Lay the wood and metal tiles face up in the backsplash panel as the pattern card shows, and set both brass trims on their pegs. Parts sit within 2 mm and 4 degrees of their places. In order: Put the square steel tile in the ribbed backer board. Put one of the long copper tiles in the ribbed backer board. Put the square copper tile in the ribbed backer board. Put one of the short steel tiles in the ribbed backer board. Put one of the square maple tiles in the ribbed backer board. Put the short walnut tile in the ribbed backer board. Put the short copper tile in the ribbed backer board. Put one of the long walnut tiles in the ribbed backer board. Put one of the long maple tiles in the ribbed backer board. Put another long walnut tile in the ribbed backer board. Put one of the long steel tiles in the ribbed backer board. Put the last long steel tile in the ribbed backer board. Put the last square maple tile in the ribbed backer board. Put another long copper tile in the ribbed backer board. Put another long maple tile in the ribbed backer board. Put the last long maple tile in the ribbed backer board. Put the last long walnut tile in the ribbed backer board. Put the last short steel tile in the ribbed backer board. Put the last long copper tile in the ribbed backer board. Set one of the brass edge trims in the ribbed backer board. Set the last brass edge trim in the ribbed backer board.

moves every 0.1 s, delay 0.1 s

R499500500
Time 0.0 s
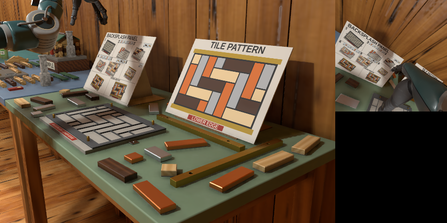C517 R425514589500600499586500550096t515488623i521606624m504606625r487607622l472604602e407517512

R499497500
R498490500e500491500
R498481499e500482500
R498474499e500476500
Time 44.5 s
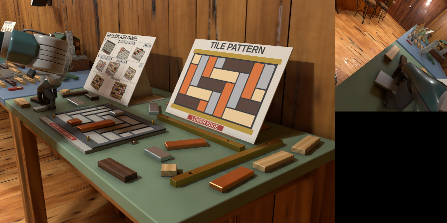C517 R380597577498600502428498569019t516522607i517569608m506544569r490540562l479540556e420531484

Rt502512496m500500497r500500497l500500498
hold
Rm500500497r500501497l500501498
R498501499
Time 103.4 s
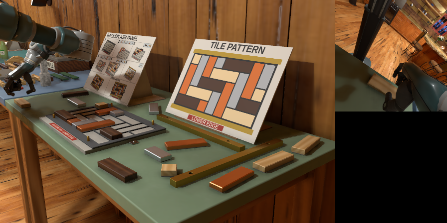C517 R348588593498600498421497439028t516517607i516577608m506544574r490540566l479539560e423533554

hold
hold
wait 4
R499505499
R499512498
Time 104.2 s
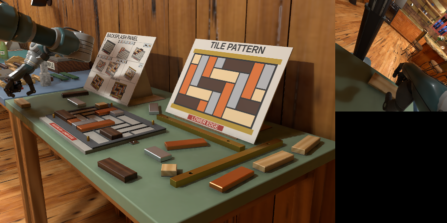C517 R348589593498600498421497439028t516517607i516577608m506544574r490540566l479539560e423534554

R499516498500499500500
R498515498
R498512499
R499508499
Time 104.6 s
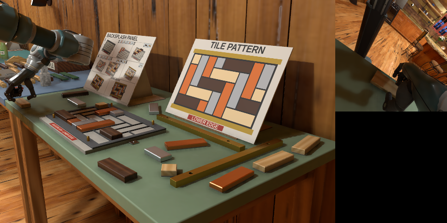C517 R348595593498600498421497438028t516517607i516577608m506544574r490540566l479539560e421537554

R499504500
R499502499
hold
Rt500503500i500497500
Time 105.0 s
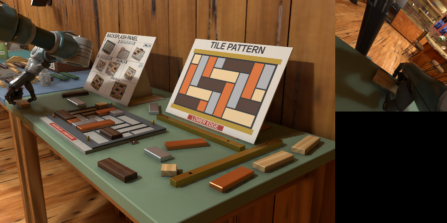C517 R348596593498600498421497438028t516517607i516577608m506544574r490540566l479539560e421538553

Rt500505500i500495500
Ri500495500
Rt501503500i501495500
Ri501495500
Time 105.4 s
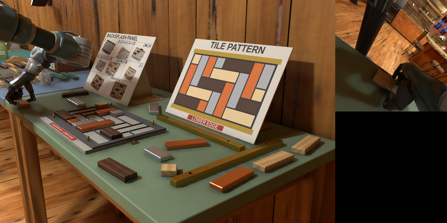C517 R348596593498600498421497438021t516522607i517572608m506544574r490540566l479539560e421538553

Ri500499500
R499500500t499501499i500497499m500500499r500500499l500500499
Rt500505498i501494497m500500497r500500497l500500497
Rt500508497i501491496l501500497
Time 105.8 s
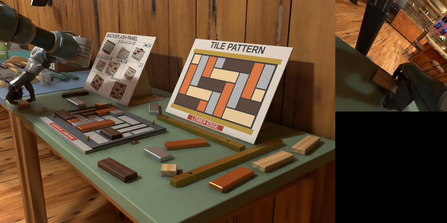C517 R348596593498600498421497438020t516522606i517570608m506544574r490540565l478539559e421537553

Rm500500497r500500497
Rt501510497i502489496m500500497r500500497l501501498
Rm500500497l501500498
Rm500500497r500500497l500500498
R499498499m500500497l500500498
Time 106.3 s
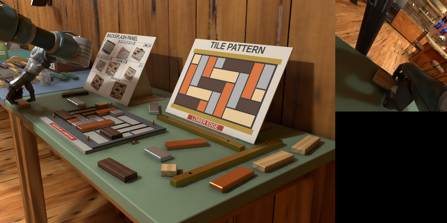C517 R348596593498600498421497438019t517523606i517569607m506544569r490540561l479540555e421538553

R499490499m500500497r500501497l500500498
R499480499e505488502
R502468497499500501500m500500497r500501498l500501498e509483501
R508462493
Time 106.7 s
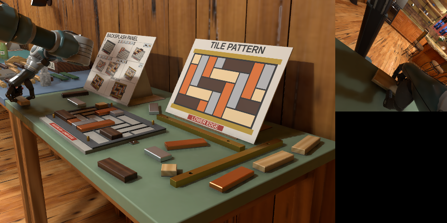C517 R348591592498600498421497438019t517523607i517569607m507544565r490541558l479540553e423534554

R520463484498500502500
R530470476498500503500m500501499r499501499l500501499
R537482470497500503500
R540492468497500502500e532494462
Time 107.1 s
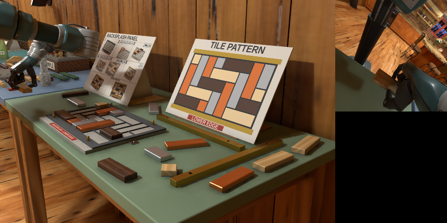C517 R358577585494600496422493438019t517523607i517569607m507544563r490542557l478541551e434529544

R541498467497500502500e530494459
R542499467498500503500
R541500467498500503500
R541500467497500502500
